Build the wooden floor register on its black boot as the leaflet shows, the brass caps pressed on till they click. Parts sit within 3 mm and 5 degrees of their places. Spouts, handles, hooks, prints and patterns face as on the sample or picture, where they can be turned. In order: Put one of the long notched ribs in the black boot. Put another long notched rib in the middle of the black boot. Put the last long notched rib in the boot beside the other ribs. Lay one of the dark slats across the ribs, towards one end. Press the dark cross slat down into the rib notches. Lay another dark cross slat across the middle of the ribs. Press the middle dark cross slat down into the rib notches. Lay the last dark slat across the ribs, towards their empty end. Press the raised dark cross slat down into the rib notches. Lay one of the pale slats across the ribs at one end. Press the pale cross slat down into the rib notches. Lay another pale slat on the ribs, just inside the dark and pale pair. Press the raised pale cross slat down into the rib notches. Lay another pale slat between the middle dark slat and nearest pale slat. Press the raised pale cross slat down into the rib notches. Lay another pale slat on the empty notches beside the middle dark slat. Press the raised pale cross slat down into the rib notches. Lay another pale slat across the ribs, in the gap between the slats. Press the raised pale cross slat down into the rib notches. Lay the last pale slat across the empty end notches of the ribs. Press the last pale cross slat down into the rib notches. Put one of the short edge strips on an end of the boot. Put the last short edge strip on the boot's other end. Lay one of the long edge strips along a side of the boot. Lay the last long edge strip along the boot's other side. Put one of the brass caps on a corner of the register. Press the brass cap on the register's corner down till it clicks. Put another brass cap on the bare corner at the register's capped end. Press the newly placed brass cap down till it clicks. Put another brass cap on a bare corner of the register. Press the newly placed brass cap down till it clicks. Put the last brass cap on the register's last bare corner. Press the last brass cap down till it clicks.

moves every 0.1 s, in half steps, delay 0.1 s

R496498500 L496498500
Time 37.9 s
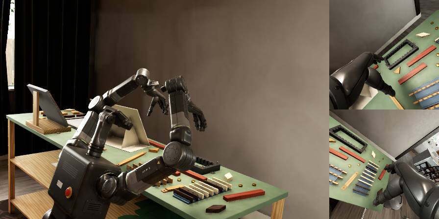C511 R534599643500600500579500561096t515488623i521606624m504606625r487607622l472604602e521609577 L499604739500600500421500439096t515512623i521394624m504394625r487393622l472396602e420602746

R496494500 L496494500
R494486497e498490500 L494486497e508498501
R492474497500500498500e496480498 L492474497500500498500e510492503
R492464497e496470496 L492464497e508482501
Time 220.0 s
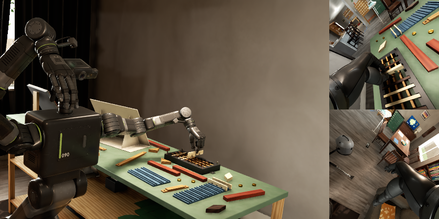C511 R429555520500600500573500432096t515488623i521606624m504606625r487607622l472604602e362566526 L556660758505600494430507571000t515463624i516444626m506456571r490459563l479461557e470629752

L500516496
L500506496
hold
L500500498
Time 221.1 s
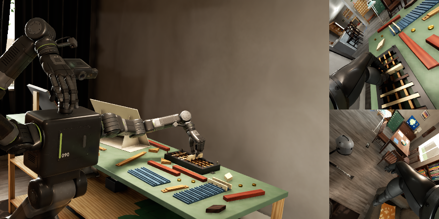C511 R429555520500600500573500432096t515488623i521606624m504606625r487607622l472604602e362566526 L557663757505600495429507570000t515463624i516444626m506456570r490459563l479461556e470630752

hold
hold
L500496498500502498500
L500498498502502496500
hold
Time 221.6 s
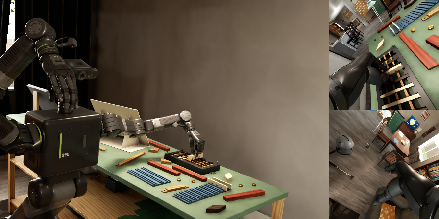C511 R429555520500600500573500432096t515488623i521606624m504606625r487607622l472604602e362566526 L557663757506600495430508571000t515463624i516444626m506456570r490459563l479461556e470630752

L500498496502500498500
L500498496502500498500
L500498498504500496500
hold
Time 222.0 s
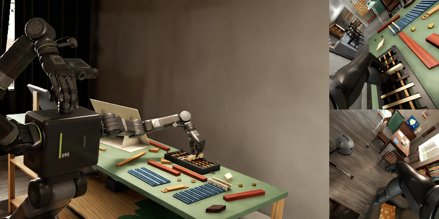C511 R429555520500600500573500432096t515488623i521606624m504606625r487607622l472604602e362566526 L557663757507600497430507571000t515463624i516444626m506456570r490459563l479461556e469631752

L498498498502500498500
L500502496
L500506496
L500506496
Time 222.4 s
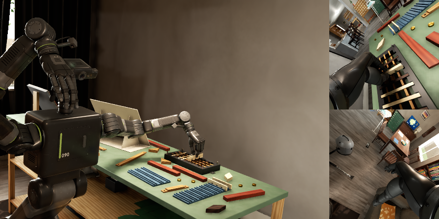C511 R429555520500600500573500432096t515488623i521606624m504606625r487607622l472604602e362566526 L557664757508600498430507571000t515463624i516444626m506456570r490459563l479461556e468631752

L500504498
L498502498
L498500496
L500502496496500504500
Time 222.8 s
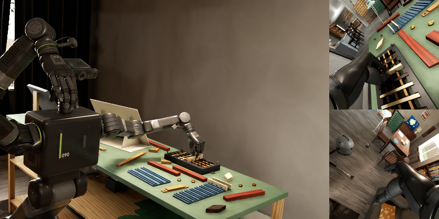C511 R429555520500600500573500432096t515488623i521606624m504606625r487607622l472604602e362566526 L557665757508600498430507571000t515463624i516444626m506456570r490459563l479461556e468632752

L502502498493500507500
L502504500
hold
L500502498
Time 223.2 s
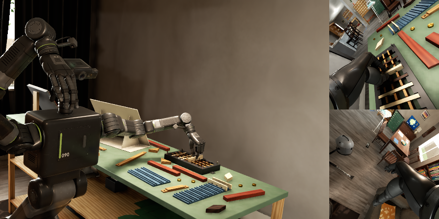C511 R429555520500600500573500432096t515488623i521606624m504606625r487607622l472604602e362566526 L557666757505600494430508571000t515463624i516444626m506456570r490459563l479461556e470631751

L500502498
hold
L500500498
hold
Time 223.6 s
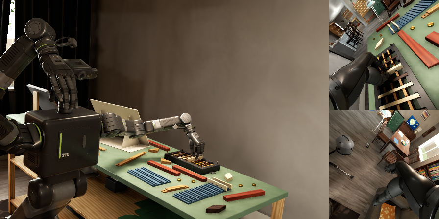C511 R429555520500600500573500432096t515488623i521606624m504606625r487607622l472604602e362566526 L557667757505600495430507571000t515463624i516444626m506456570r490459563l479461556e470631751

hold
Lt500498500i500501500
Lt499500500i500500501
Lt500501500i500499500
Lt500502500i500499500
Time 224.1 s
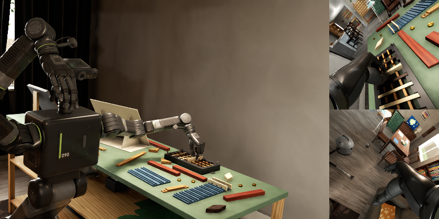C511 R429555520500600500573500432096t515488623i521606624m504606625r487607622l472604602e362566526 L557667757505600495430507571000t515464624i516443626m506456570r490459563l479461556e470631751

Lt501503500i500498499
Lt500503500i499497500
Lt500504500i499494500m500500502r500500501l500500501
Lr500500502l500500502
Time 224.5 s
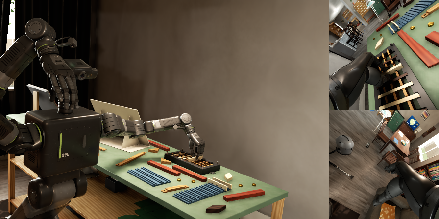C511 R429554520500600500573500432096t515488623i521606624m504606625r487607622l472604602e362566526 L557667757505600495430507571004t515467624i516441626m506456571r490459563l479461556e470631751

Lm500500502
Lt500501500m500500502r500500502l500500502
Lt500501500r500501501
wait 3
L498490496r500500501
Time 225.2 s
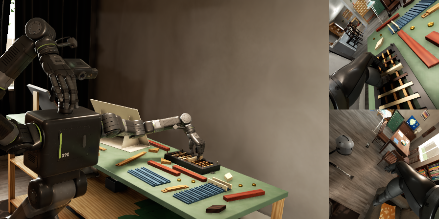C511 R429555520500600500573500432096t515488623i521606624m504606625r487607622l472604602e362566526 L557667757505600495430507571008t515470624i515437626m506456574r490460566l478461559e470631751

L498474496e504498500
L503468494498500498500e506498499
L507474491494498495500
L510486487493498493500
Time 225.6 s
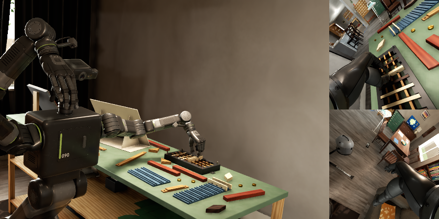C511 R429554520500600500573500432096t515488623i521606624m504606625r487607622l472604602e362566526 L557662757507600493430510571008t515470624i515437626m506456574r490460566l478461559e470631751

L510498487493498493500
L509506489495500493500
L505516493
L500522496
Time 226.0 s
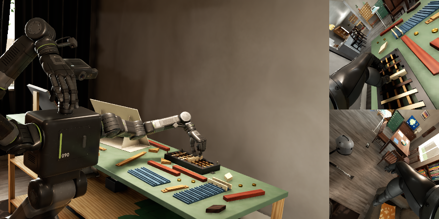C511 R429555520500600500573500432096t515488623i521606624m504606625r487607622l472604602e362566526 L559663755511599489430515570008t515470624i515437626m506456574r490460566l478461559e470633751

L498524498
L500526498
L502526496
L502522496
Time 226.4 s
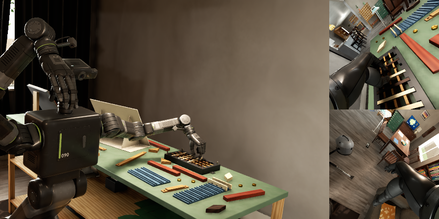C511 R429555520500600500573500432096t515488623i521606624m504606625r487607622l472604602e363566526 L559668755511599489430515570009t515471624i515437626m506456574r490460566l478461559e470634750

hold
L500512498t501498500
hold
Lt501498501
L502502498t502497501
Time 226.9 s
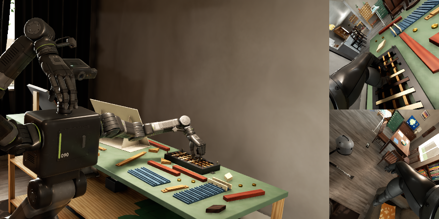C511 R428555520500600500573500432096t515488623i521606624m504606625r487607622l472604602e363566526 L559668755511599490430515570009t514471624i515437626m506456574r490460566l478461559e470634750

L502488498
L502464498
L500434496t501497499
L502424484500492500500t500500499
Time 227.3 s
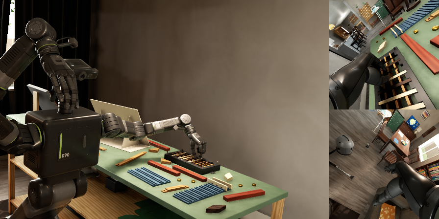C511 R429555520500600500573500432096t515488623i521606624m504606625r487607622l472604602e363566526 L560664755510599489430515570007t516469625i515437626m506456574r490460566l478461559e470633750

L506434464500480500500t499501499
L512458447500470502500t499502500
L515480437500464502500e475512505
L518494432500462502500e475514503
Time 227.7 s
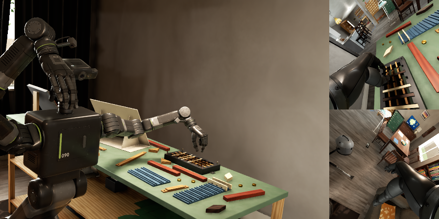C511 R429554520500600500573500432096t515488623i521606624m504606625r487607622l472604602e362566526 L562653746511599491418514556008t515469624i515437626m506456574r490460566l478461559e466631752

L518500432500462502500e481506504
L516498431500462502500e490500503
L516498433500462502500
L516496431498460502500
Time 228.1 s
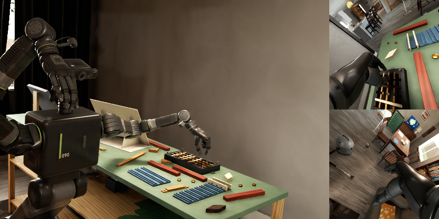C511 R429554520500600500573500432096t515488623i521606624m504606625r487607622l472604602e363566526 L564653735512599494407513535008t515470625i515437626m506456574r490460566l478461559e464632753

L518498432500460502500
L518498432500462502500
L518498432500462502500
L518498434500460502500e546482487
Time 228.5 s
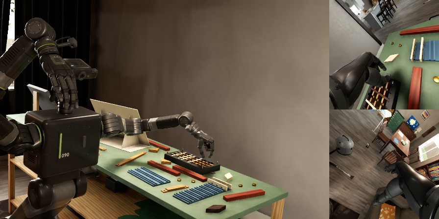C511 R429555520500600500573500432096t515488623i521606624m504606625r487607622l472604602e362566526 L568653720511599498401511505008t515470625i515437626m506456574r490460566l478461559e469627752

L516498433500460502500
L518496432500460502500
L516496431500462502500
L516498431500462502500
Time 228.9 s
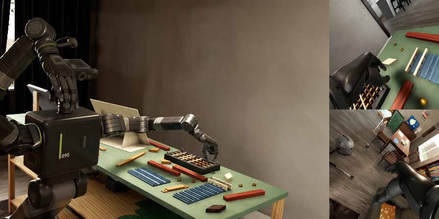C511 R429555520500600500573500432096t515488623i521606624m504606625r487607622l472604602e363566526 L572653708510599501402510481008t515470625i515437626m506456574r490460566l478461559e478623750

L516498433500462502500
L518498434500460502500
L518496434500460502500
L516498433500462502500
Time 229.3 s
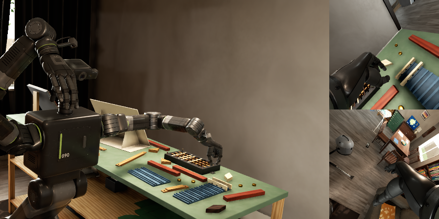C511 R429555520500600500573500432096t515488623i521606624m504606625r487607622l472604602e363566526 L576653693508600503412509452008t515470625i515437626m506456574r490460566l478461559e496612738

L515500435500462502500
L513512443500466502500
L509534457500474502500
L505542472500484502500e528488463
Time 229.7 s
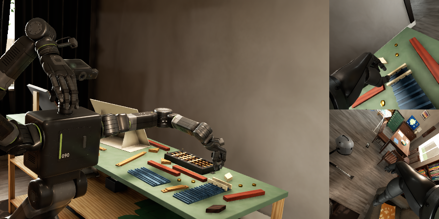C511 R429555520500600500573500432096t515488623i521606624m504606625r487607622l472604602e363566526 L578655683506600505425508435008t515470625i515437626m506456574r490460566l478461559e506607728

L501536488e514494481
L498522496e504498496
L498512500
hold
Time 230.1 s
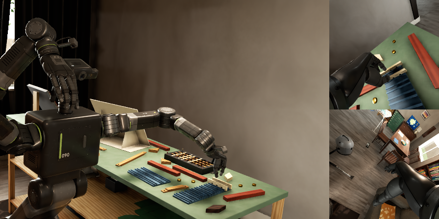C511 R429555520500600500573500432096t515488623i521606624m504606625r487607622l472604602e363567526 L579662680505600505428507431008t515470625i515437626m506456574r490460566l478461559e510605723

L498498500
L498498500
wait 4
L496498502
hold
hold
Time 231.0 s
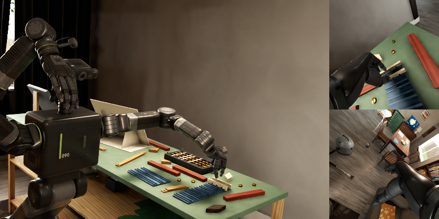C511 R429555520500600500573500432096t515488623i521606624m504606625r487607622l472604602e363566526 L579663680505600505428507431008t515470625i515437626m506456574r490460566l478461559e510606723

hold
L496508500500498498500
L494522499500496498500
L494530499
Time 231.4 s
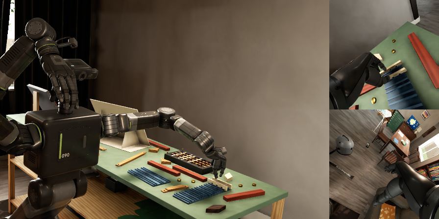C511 R429555520500600500573500432096t515488623i521606624m504606625r487607622l472604602e363566526 L578665680506600505429508430008t515470625i515437626m506456574r490460566l478461559e510606723

L496530500500498500500
L498528500
L498522500
L498510500
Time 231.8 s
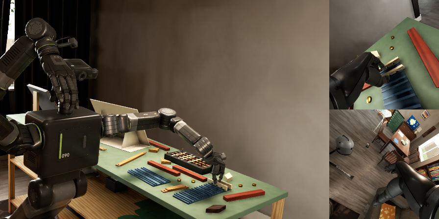C511 R429555520500600500573500432096t515488623i521606624m504606625r487607622l472604602e363566526 L578671681506600505429508430008t515470625i515437626m506456574r490460566l478461559e510607722

L498502500
hold
hold
Lt500496500i501504500
Lt500494500i501507500
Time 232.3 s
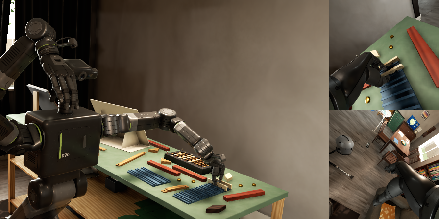C511 R429555520500600500573500432096t515488623i521606624m504606625r487607622l472604602e363566526 L578672681506600505429508430008t515470625i515437626m506456574r490460566l478461559e510607722

Lt500494500
Lt500495500i501507500
Lt500495500i501507500
Lt500499499i500504499
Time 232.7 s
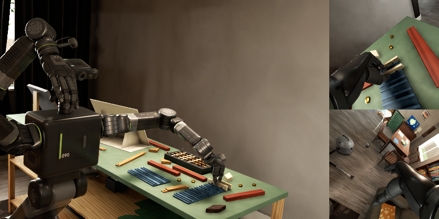C511 R429555520500600500573500432096t515488623i521606624m504606625r487607622l472604602e363566526 L578671681506600505429508430000t515464625i516445627m506456574r490460566l478461559e510607722

Lt500497498i500504498m500500499r500500498l501500499
Lm500500498
Lm500500497r500500497l500500498
hold
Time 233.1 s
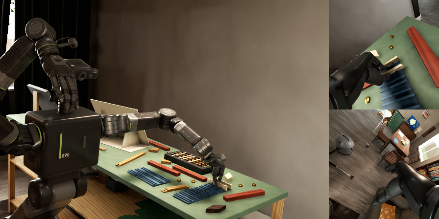C511 R429555520500600500573500432096t515488623i521606624m504606625r487607622l472604602e363566526 L578671681506600505429508430000t515464624i516445626m506456573r491460565l479461558e510607722

hold
L498486498
L498472498
L498460500
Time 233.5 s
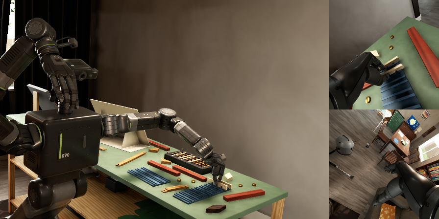C511 R429555520500600500573500432096t515488623i521606624m504606625r487607622l472604602e363566526 L578669680506600505429508430000t515464624i516445626m506456571r491460563l478461557e510607722

L498454500
L498440500
L496428504500502500500
L494426519500512500500
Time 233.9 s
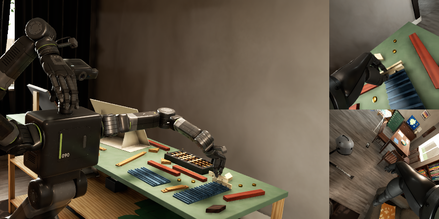C511 R429555520500600500573500432096t515488623i521606624m504606625r487607622l472604602e363566526 L578658681506600505429508430000t515464624i516445626m506456571r491460563l478461557e509606724

L488438537500524500500
L486462551500532500500
L484484557500536500500
L485498559500536500500
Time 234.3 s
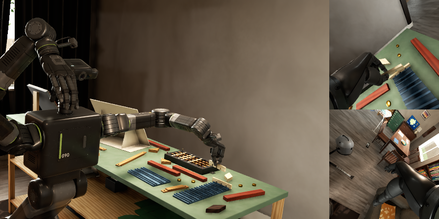C511 R429555520500600500573500432096t515488623i521606624m504606625r487607622l472604602e363566526 L576650690506600503416507446000t515464624i516445626m506456571r491460563l478461557e500610735

L485500559500538500500e436546553
L485498559500538500500e436550547
L483498558500538500500e437548541
L483498558500536500500e438542535
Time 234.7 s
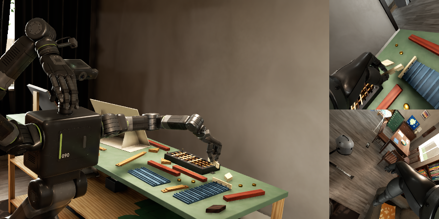C511 R429555520500600500573500432096t515488623i521606624m504606625r487607622l472604602e363567526 L573650702507600502405507470000t515464624i516445626m506456571r491460563l478461557e487619745

L484498557500536500500e443540528
L486496557500538500500
L485498559502538500500
L485498559502538498500
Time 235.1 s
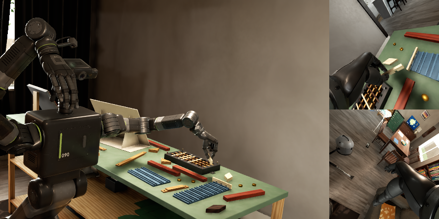C511 R429555520500600500573500432096t515488623i521606624m504606625r487607622l472604602e362566526 L570650713507600500401507492000t515464624i516445626m506456571r491460563l478461557e479625749

L486498557500538500500
L485498559500538500500
L486498557500536500500
L486498557500536500500e488516501
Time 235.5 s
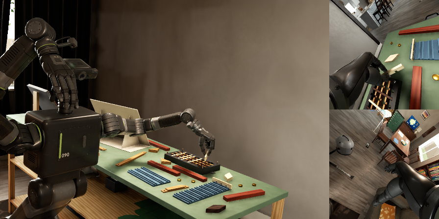C511 R429555520500600500573500432096t515488623i521606624m504606625r487607622l472604602e362566526 L567650725507600498402507518000t515464624i516445626m506456571r491460563l478461557e471629752

L486498557502538500500
L485498559502538500500
L485498559502538500500
L487496557500538500500
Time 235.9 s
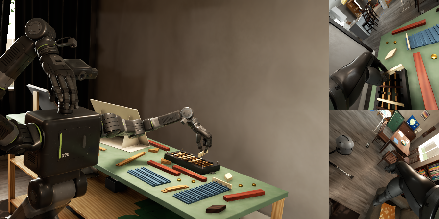C511 R429555520500600500573500432096t515488623i521606624m504606625r487607622l472604602e362566526 L564650739506600496411507546000t515464624i516445626m506456571r491460563l478461557e469630752

L488500555500538500500
L488508553500536500500
L486522549502534500500
L490542533502524500500
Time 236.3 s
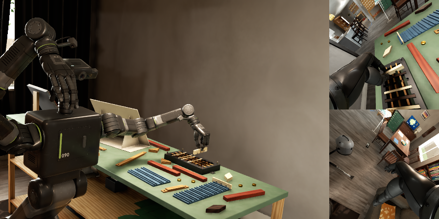C511 R429555520500600500573500432096t515488623i521606624m504606625r487607622l472604602e362566526 L561652750505600494426508567000t515464624i516445626m506456571r491460563l478461557e473628751

L496554516502512500500
L498548504
L500530498
L500516496
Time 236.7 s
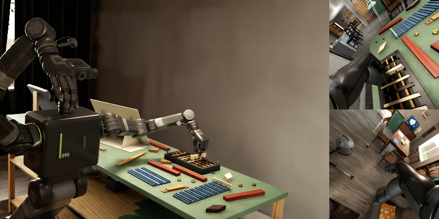C511 R429555520500600500573500432096t515488623i521606624m504606625r487607622l472604602e362566526 L561661753504600494430507571000t515464624i516445626m506456571r491460563l478461557e473629750

L500506498500500498500
L500502498t501497500m500500499r499499499
hold
hold
